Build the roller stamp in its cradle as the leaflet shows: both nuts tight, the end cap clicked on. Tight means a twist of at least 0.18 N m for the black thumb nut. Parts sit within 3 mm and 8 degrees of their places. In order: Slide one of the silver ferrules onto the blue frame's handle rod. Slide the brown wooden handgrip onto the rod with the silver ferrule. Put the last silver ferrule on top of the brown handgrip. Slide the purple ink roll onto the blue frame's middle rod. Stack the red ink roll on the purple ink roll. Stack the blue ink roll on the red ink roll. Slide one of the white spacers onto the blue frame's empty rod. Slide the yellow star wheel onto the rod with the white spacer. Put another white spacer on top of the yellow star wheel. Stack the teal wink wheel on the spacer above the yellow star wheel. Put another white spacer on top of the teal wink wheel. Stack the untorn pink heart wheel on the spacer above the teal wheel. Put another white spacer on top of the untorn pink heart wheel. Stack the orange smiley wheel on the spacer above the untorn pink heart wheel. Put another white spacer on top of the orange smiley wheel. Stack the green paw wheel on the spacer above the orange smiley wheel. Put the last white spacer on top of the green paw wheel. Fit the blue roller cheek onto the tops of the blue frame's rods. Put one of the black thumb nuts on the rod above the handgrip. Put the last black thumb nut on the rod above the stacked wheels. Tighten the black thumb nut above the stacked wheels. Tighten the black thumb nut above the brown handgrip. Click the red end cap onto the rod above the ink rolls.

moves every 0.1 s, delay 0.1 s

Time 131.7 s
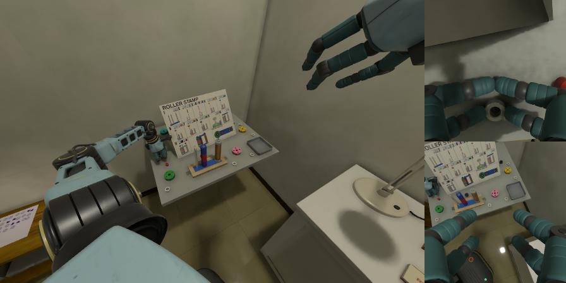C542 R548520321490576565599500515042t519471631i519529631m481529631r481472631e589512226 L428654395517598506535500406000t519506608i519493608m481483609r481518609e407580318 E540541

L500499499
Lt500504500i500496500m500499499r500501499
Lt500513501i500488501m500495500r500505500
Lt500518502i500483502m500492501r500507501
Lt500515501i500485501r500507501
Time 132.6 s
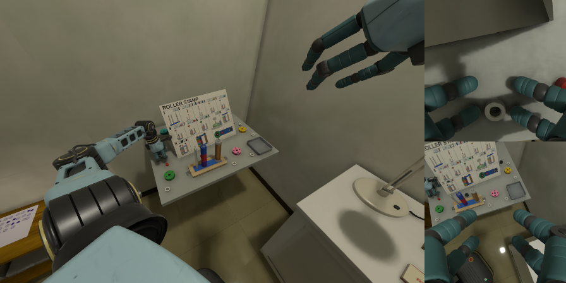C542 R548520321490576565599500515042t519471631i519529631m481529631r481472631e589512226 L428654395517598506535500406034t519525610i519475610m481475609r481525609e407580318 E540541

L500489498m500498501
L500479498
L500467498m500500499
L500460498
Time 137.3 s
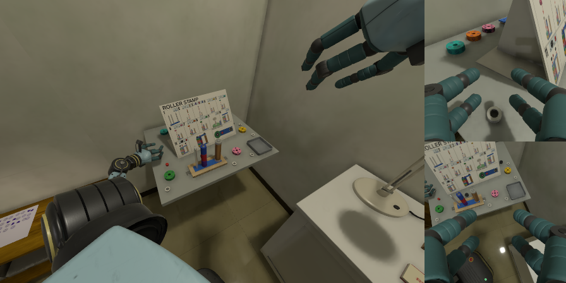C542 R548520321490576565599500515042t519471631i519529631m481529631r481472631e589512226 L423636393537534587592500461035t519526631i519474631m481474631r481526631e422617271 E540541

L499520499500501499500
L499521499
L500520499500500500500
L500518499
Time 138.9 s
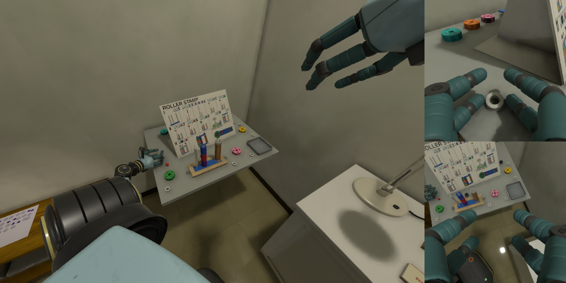C542 R548520321490575565599500515042t519471631i519529631m481529631r481472631e589512227 L423646394537534587592500461018t519517631i519483631m481479631r481521632e425618274 E540541

L499494500t500485494i500521491m500522491r500476490
L499485499t500490497i500515494m500517493r500480492
L499477499t500509503i500489504m500499501r500499500
L500476498r500499501
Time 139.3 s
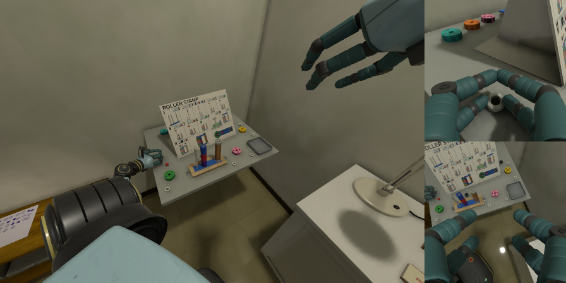C542 R548520321490576565599500515042t519471631i519529631m481529631r481472631e589512226 L423645393537534586592500461000t519507627i519496626m481484630r481517630e425618273 E540541

L501483499t500508503m500499501e498499499
L501491499i500494502m500501501
hold
Lm500502500
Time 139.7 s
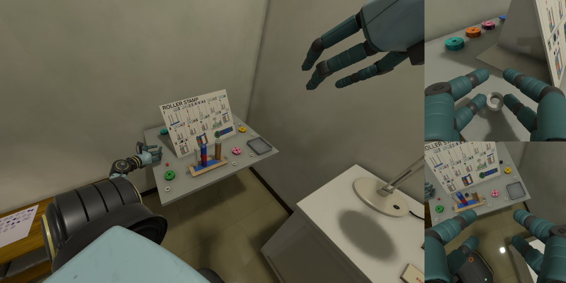C542 R548520321490575565599500515042t519471631i519529631m481529631r481472631e589512226 L423639393537534586592500461015t519516631i519485630m481481632r481518632e423617272 E540541

Lr500497500
L501497498500501500500m500503499
L508487495500505500500r500497499
L517476492500509500500m500504499
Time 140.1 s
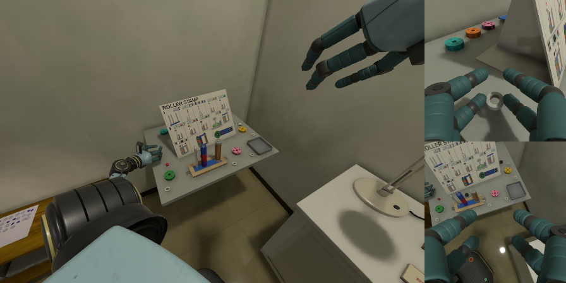C542 R548520321490576565599500515042t519471631i519529631m481529631r481472631e589512226 L423639393537534586592500461016t519517631i519484631m481482632r481517632e423617272 E540541

L528463488500514500500
L537456485500516500500m500504498
L544454482501517500500r500497499
L547454481501517499500m500504498
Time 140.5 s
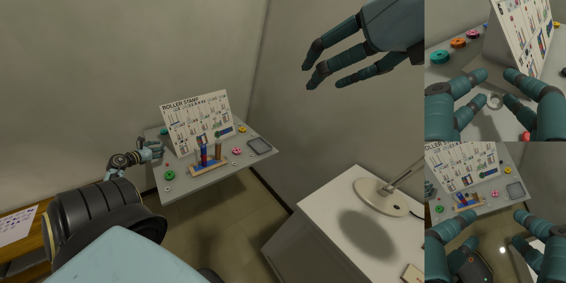C542 R548520321490576565599500515042t519471631i519529631m481529631r481472631e589512226 L431628390548535581586500449016t519517631i519484631m481482632r481518632e419615270 E540541

L550456480500516499500r500496498
L551458479500515499500e493495504
L553461478500515500500m500504499
L554463478501514499500
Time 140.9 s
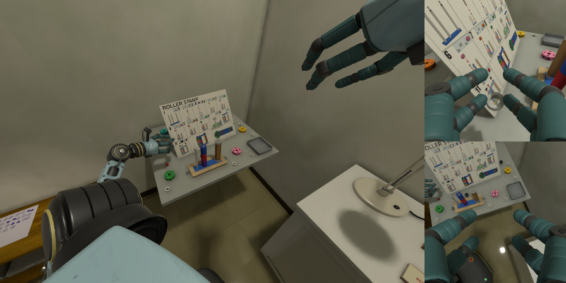C542 R548520321490576565599500515042t519471631i519529631m481529631r481472631e589512226 L448613383562535571575500434016t519517631i519484631m481483631r481518631e415612270 E540541

L557468477500513499500r500495499
L557475476500512499500m500505499
L551484478500510500500
L541493481
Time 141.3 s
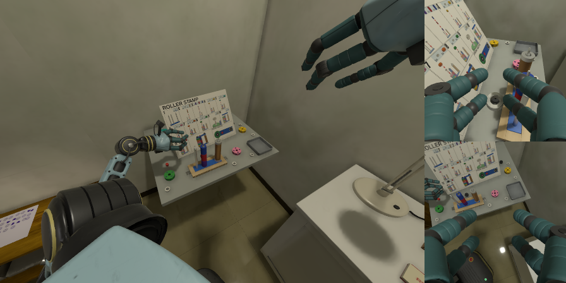C542 R548520321490576565599500515042t519471631i519529631m481529631r481472631e589512226 L467602376572535561565500424016t519517631i519484631m481482631r481517631e414611272 E540541

L526498488501504499500m500505498
L513499493
Lm500506498
Lr500494498
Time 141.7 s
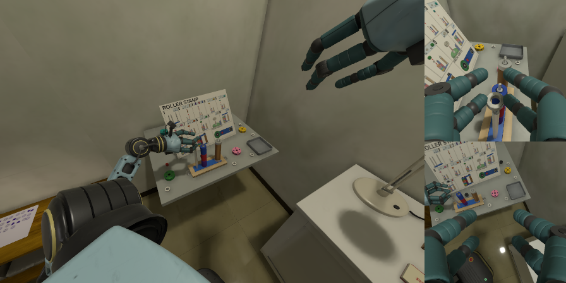C542 R547520321490576565599500515042t519471631i519529631m481529631r481472631e589512226 L478601371575534557560500420016t519517631i519484631m481483631r481518631e414611273 E540541

hold
L500500499
L500508499
L499516499500500501500
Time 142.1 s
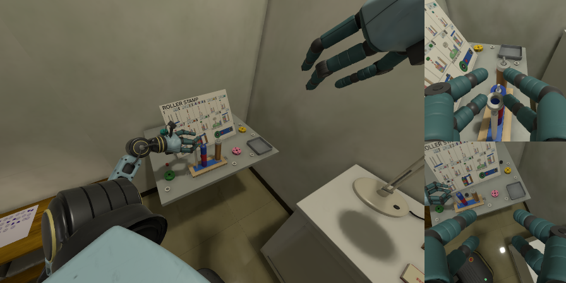C542 R547520321490576565599500515042t519471631i519529631m481529631r481472631e589512226 L478601371576534556560500420016t519517631i519484631m481483631r481517631e414611273 E540541

L499522499r500494498
L499524498
L500527498r500493498
L500531498
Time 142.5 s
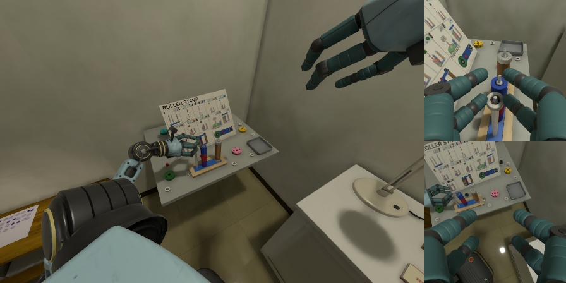C542 R547520321490576565599500515042t519471631i519529631m481529631r481472631e589512226 L478608371575534556560500420016t519517631i519484631m481483631r481517631e415612270 E540541

L500540499e512506489
L500548499m500507498e514507489
L500555499e516508490
L500556498e515508493
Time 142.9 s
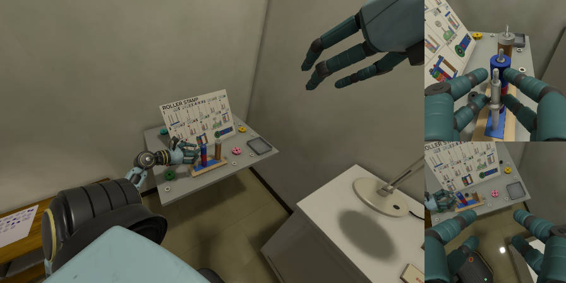C542 R547520321490576565599500515042t519471631i519529631m481529631r481472631e589512226 L478621371575534556560500420016t519517631i519484631m481483631r481517631e419614267 E540541

L500551498
L500543498t500506500i500494500m500501499r500499498
L500527498t500508500i500492500m500498499r500502498
Lm500497499r500503498
